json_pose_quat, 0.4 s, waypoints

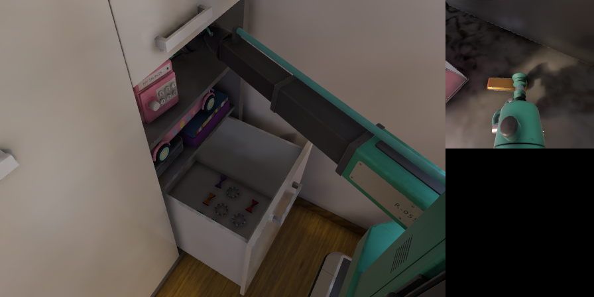R 278 949 18, -37 74 -56, 80 57 22, 40. Camera -333 331 612, 54 33 -77, 52 -85 0
{"arm": {"position": [0.278, 0.949, 0.018], "rotation": [0.364, -0.359, -0.807, -0.297], "gripper": 0.040}}

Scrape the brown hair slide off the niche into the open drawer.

{"arm": {"position": [0.294, 0.880, 0.016], "rotation": [0.321, -0.321, -0.827, -0.333]}}
